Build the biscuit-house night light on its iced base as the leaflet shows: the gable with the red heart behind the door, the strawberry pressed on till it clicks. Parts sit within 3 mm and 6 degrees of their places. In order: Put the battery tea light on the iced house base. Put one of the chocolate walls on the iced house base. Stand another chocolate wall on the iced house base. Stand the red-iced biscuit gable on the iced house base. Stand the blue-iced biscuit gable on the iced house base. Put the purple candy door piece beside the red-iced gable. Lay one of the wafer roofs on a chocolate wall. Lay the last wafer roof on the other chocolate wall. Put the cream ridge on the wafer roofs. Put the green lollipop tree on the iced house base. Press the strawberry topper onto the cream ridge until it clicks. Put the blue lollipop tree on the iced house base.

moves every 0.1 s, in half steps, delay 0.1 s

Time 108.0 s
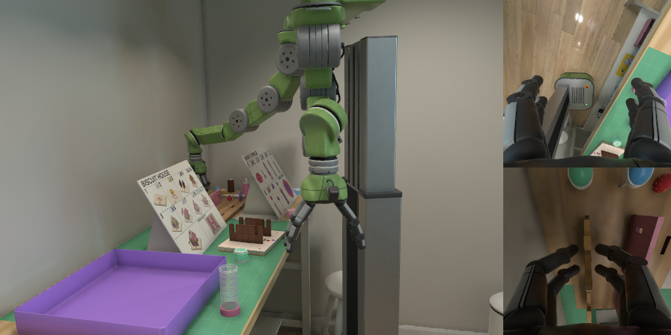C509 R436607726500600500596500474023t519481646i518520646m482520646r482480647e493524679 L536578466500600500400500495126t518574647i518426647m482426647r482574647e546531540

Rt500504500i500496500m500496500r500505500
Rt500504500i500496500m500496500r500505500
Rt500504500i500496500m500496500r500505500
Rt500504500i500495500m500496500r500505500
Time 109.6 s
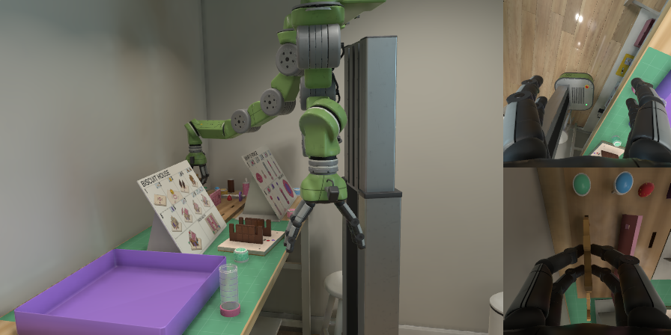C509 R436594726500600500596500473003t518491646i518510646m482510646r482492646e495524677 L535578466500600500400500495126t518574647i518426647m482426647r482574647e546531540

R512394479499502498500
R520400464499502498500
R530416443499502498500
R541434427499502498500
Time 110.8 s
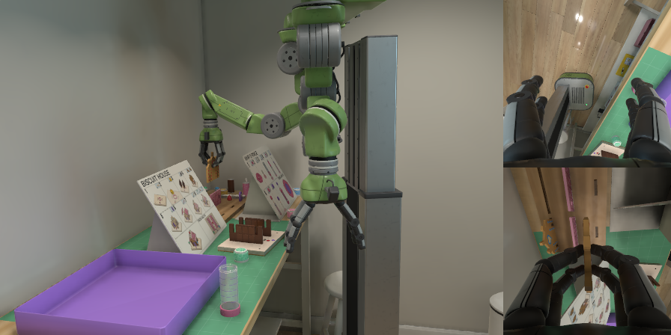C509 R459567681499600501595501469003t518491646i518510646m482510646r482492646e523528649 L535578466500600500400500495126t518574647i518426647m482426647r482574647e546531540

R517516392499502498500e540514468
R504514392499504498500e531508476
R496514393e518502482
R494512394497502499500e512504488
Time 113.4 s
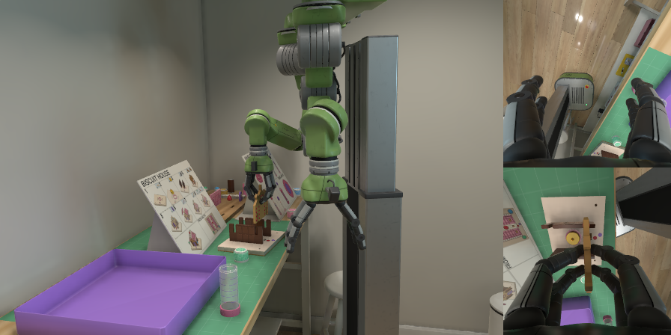C509 R505586600500600500592500462003t518491646i518510646m482510646r482492646e556541654 L536578465500600500400500495126t518574647i518426647m482426647r482574647e546531540

hold
hold
R498510501497502499500
R496520502497504499500
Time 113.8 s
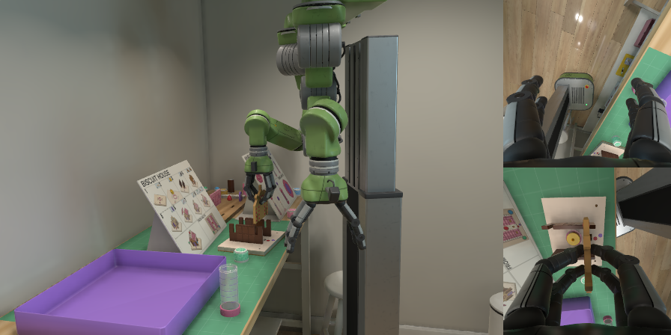C509 R505586600500600500592500461003t518491646i518510646m482510646r482492646e557541654 L536578465500600500400500495126t518574647i518426647m482426647r482574647e546531540

R498526501497504499500i499482491m499480490r499518491
R501528502
R501530502
R500530500500500500500
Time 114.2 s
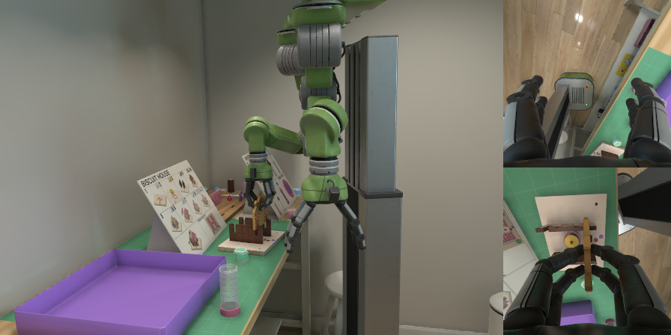C509 R504592601501600499591498459003t518491646i518510646m482510646r482492646e558543654 L536578465500600500400500495126t518574647i518426647m482426647r482574647e546531540

R501530502
R501530502
R501530502
R501530502
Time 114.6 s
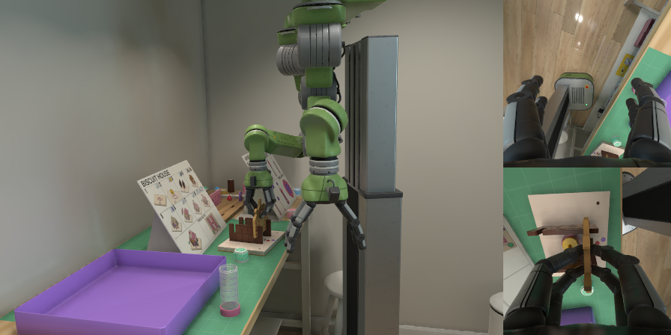C509 R504599600502600499591498459003t518491646i518510646m482510646r482492646e558545654 L536578465500600500400500495126t518574647i518426647m482426647r482574647e546531540

R501526502
R500522500
R500512500
hold
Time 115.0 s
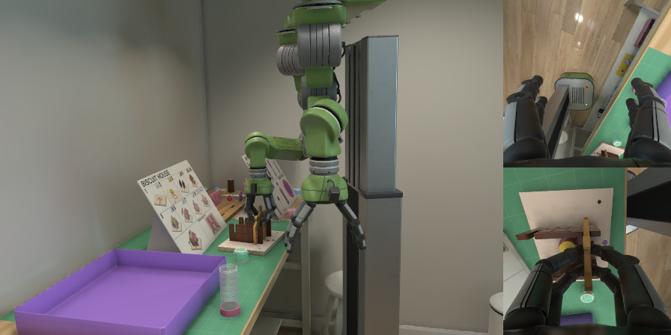C509 R504604600502600499591498460003t518491646i518510646m482510646r482492646e559546655 L536578465500600500400500495126t518574647i518426647m482426647r482574647e546531540

hold
R501502502t500509496i499486494m499485493r499514494
Rt500503499i500495498m500495498r500505498
Rt500499500i500501500m500501500r500499500
Rt500499500i500501500m500501500r500499500
Rt500498500i500501500m500501500r500498500
Rt500498500i500502500m500502500r500498500
Rt500494500i500506500m500506500r500493500
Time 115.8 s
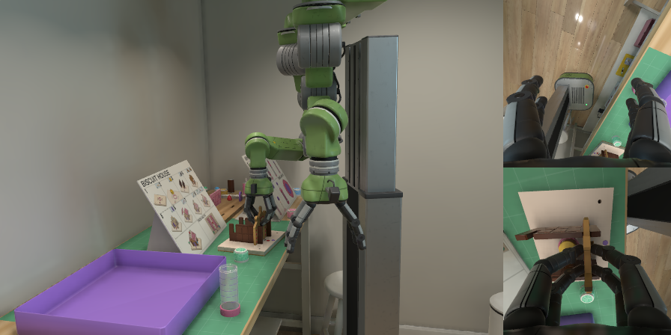C509 R504605600501600499591498459007t518489646i518512646m482512646r482490646e559546655 L536578465500600500400500495126t518574647i518426647m482426647r482574647e546531540

Rt500492500i500508500m500508500r500491500
Ri500506500m500506500
Rm500503500
R500496500
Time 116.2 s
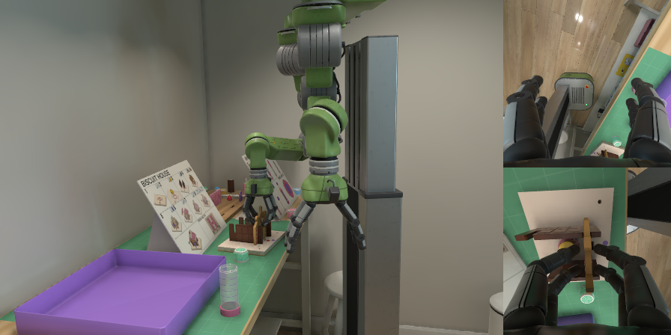C509 R504605600501600499591498459021t518482646i518519646m482519646r482482646e559546655 L536578465500600500400500495126t518574647i518426647m482426647r482574647e546531540

R500486500
R501472502
R501448502
R498428501
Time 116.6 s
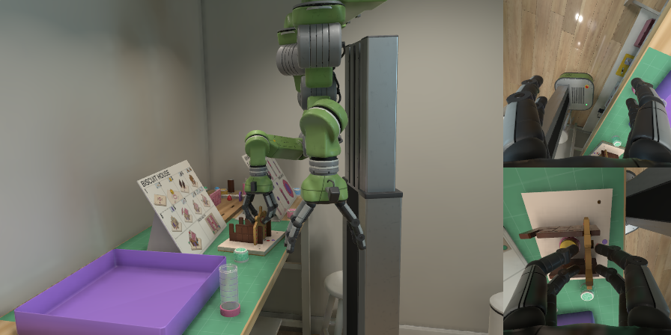C509 R505602601501600499591498459023t518481646i518520646m482520646r482480646e559545655 L536578465500600500400500495126t518574647i518426647m482426647r482574647e546531540

R495424504503500501500
R487426511505500502500
R465430528508500503500
R442434546510498502500
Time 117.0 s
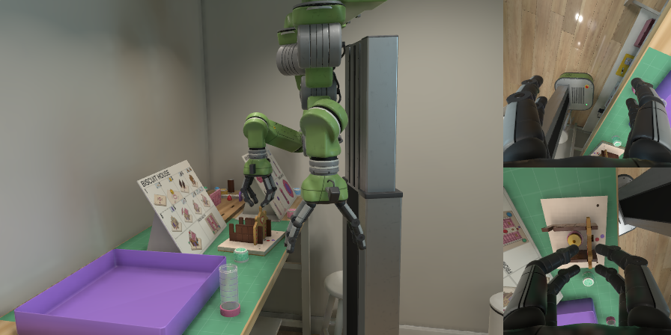C509 R503586602500600500591500459023t518481646i518520646m482520646r482480646e557542653 L536578465500600500400500495126t518574647i518426647m482426647r482574647e546531540

R428442559512498503500
R422448564513500505500
R420452565512500506500
R419456568512498506500
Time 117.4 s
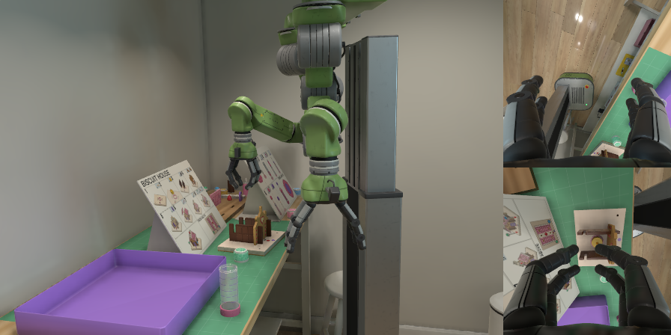C509 R489574613498600507592505460023t518481646i518520646m482520646r482480646e554534645 L536578465500600500400500495126t518574647i518426647m482426647r482574647e546531540

R419456568512498507500
R418456570512500507500
R419458572512500506500
R422458573512498506500
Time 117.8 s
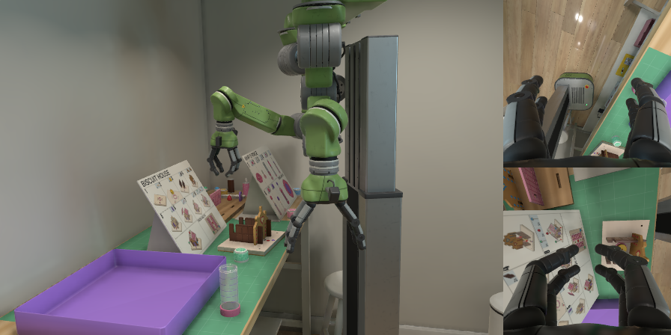C509 R472564627494599514591511461023t518481646i518520646m482520646r482480646e545528639 L536578465500600500400500495126t518574647i518426647m482426647r482574647e546531540

R423458575512498506500
R425460580509498505500
R433466587
R438472594501496502500
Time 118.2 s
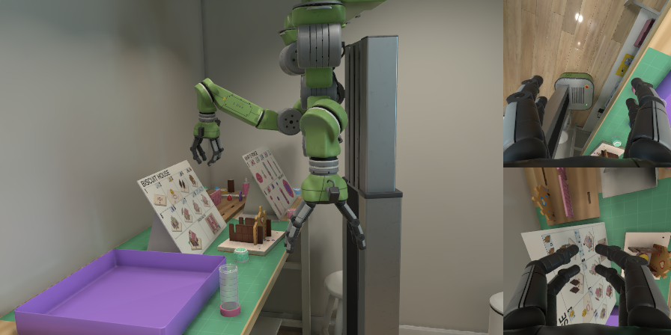C509 R456556643492598521592515463023t518481646i518520646m482520646r482480646e531523638 L536578465500600500400500495126t518574647i518426647m482426647r482574647e546531540

R446482599498494501500
R450492604494496501500
R453516600490496498500
R454542593489494496500
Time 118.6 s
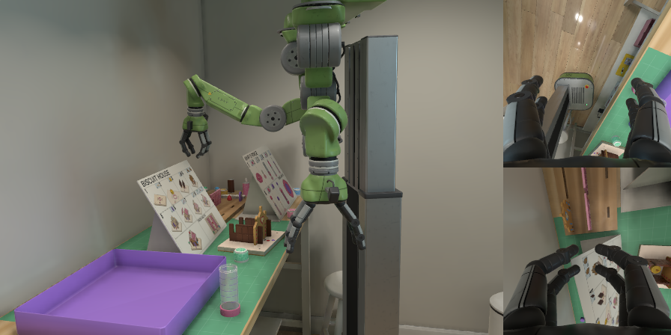C509 R443552663492598518593514465023t518481646i518520646m482520646r482480646e519520642 L536578465500600500400500495126t518574647i518426647m482426647r482574647e546531540

R457564582490492498500e454510538
R461578572490492498500e458516538 Le500498500
R465588561490494498500
R469592555490494498500
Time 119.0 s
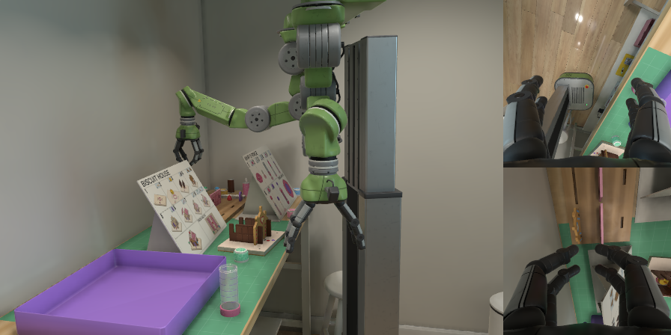C509 R434565681496600509595507469023t518481646i518520646m482520646r482480646e507522651 L535578465500600500400500495126t518574647i518426647m482426647r482574647e546531540

R473590546492494497500
R478584537493494499500
R485562525494496501500
R494540514496498502500
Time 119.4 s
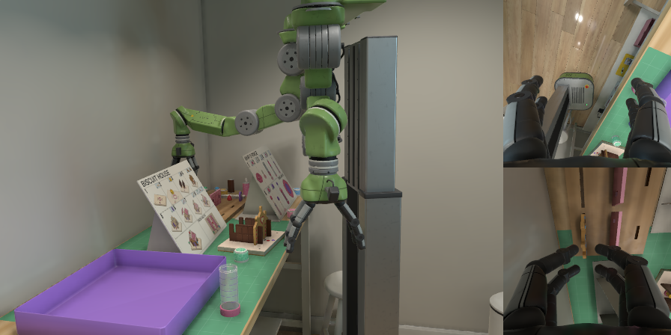C509 R428584691500600502596501473023t518481646i518520646m482520646r482480646e499525658 L535578466500600500400500495126t518574647i518426647m482426647r482574647e546531540

R498518505
R501504502501500502500
hold
hold
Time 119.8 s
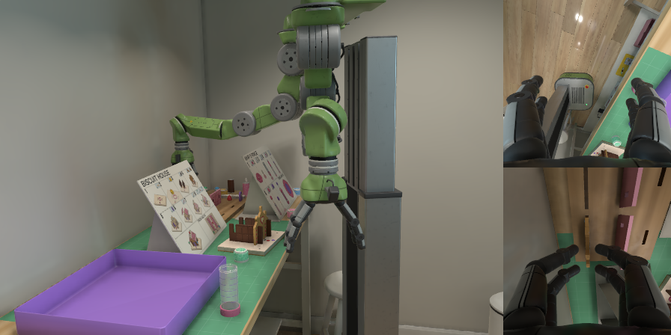C509 R427590693500600500596500473023t518481646i518520646m482520646r482480646e497526660 L536578466500600500400500495126t518574647i518426647m482426647r482574647e546531540

hold
hold
R501498497
hold
hold
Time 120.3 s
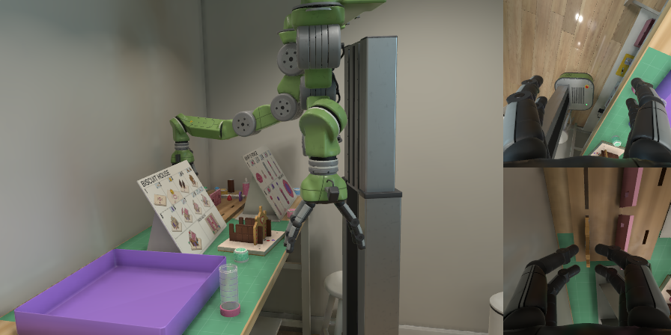C509 R427589692500600500596500473023t518481646i518520646m482520646r482480646e497526660 L535578466500600500400500495126t518574647i518426647m482426647r482574647e546531540

R504498498
hold
hold
R502508499
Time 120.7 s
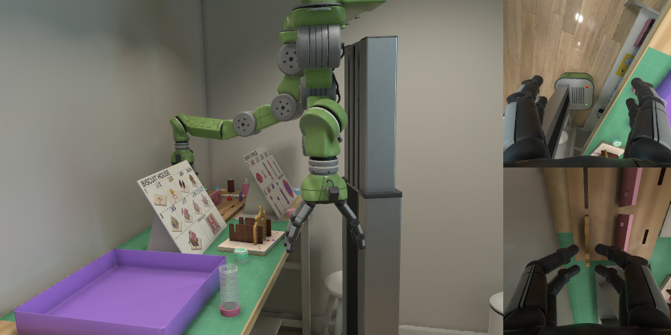C509 R427589692499600500596501473023t518481646i518520646m482520646r482480646e497526659 L536578466500600500400500495126t518574647i518426647m482426647r482574647e546531540

R502522499
R502542499
R503554501
R503554501500500500500
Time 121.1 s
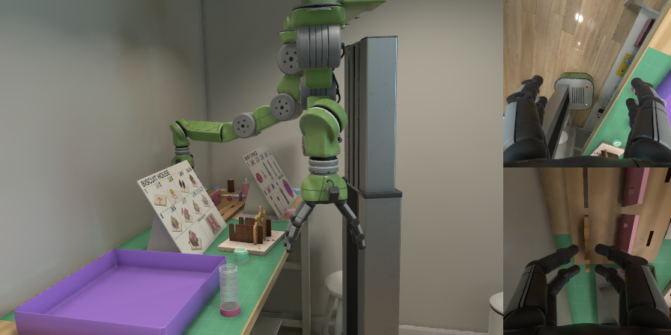C509 R427596692500600500596500473023t518481646i518520646m482520646r482480646e497527660 L536578466500600500400500495126t518574647i518426647m482426647r482574647e546531540

R503550501
R502538499
R502524499
R502510499
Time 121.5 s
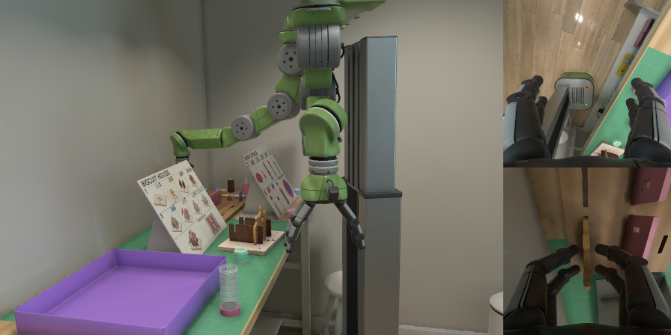C509 R427606692500600500596500473023t518481646i518520646m482520646r482480646e496530660 L535578466500600500400500495126t518574647i518426647m482426647r482574647e546531540

hold
hold
hold
Rt500501500i500498500m500498500r500503500
Rt500504500i500496500m500496500r500505500
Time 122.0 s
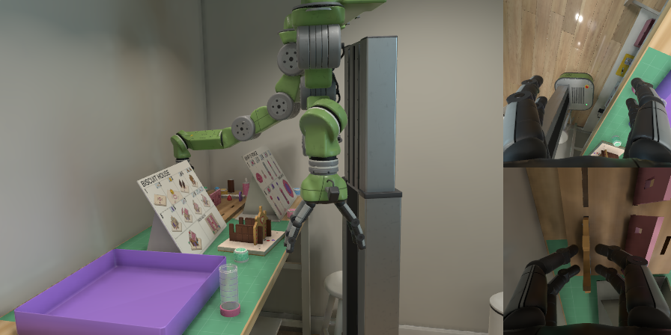C509 R427607692500600500596500473023t518481646i518520646m482520646r482480646e496530660 L536578466500600500400500495126t518574647i518426647m482426647r482574647e546531540

Rm500496500
Rt500504500i500496500m500496500r500505500
Rt500504500i500496500m500496500r500505500
Ri500496500m500496500r500505500
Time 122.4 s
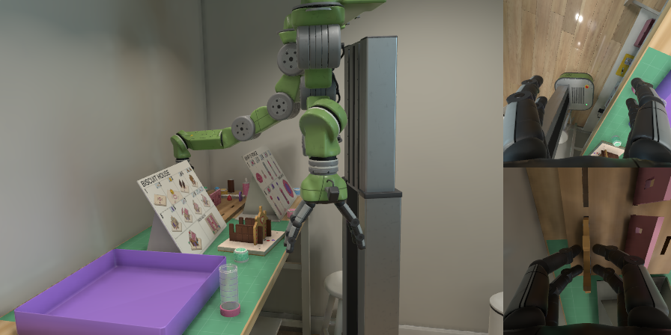C509 R427607692500600500596500473014t518485646i518515646m482516646r482486647e496530660 L535578466500600500400500495126t518574647i518426647m482426647r482574647e546531540

Rt500504500i500496500m500496500r500505500
Rt500504500i500496500m500495500r500505500
Ri500496500m500495500r500505500
Ri500501500m500500499r500500499
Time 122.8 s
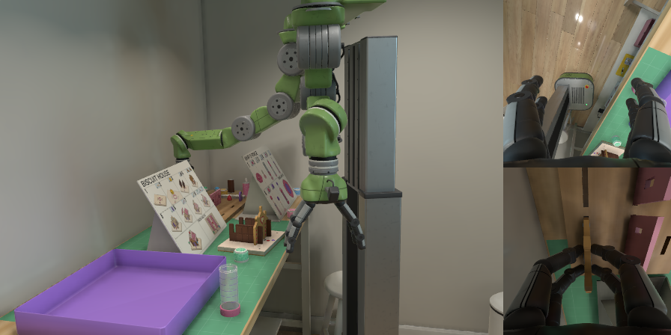C509 R427607692500600500596500473006t518490646i518512647m482512647r482490647e496530660 L535578466500600500400500495126t518574647i518426647m482426647r482574647e546531540

Rt500504498i500493497m500493497r500508496
Rt500509496i500485493m500485493r500516492
R502496499t500512494i500480490m500480490r500521490
R502486499i500481491r500520490
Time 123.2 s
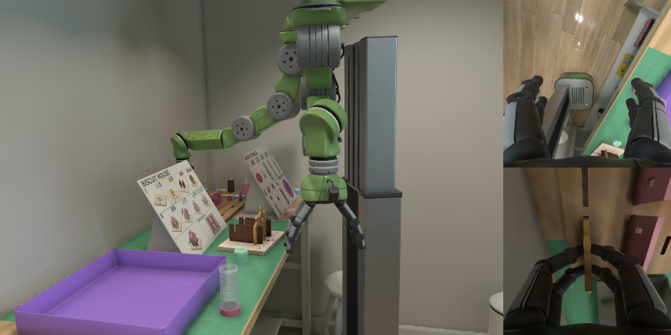C509 R427607692500600500596500473004t518491646i518510646m482511646r482491646e496530660 L535578466500600500400500495126t518574647i518426647m482426647r482574647e546531540

R502470499m500481491
R506448499504502498500
R513428496506506495500i500482492
R533416486510508493500
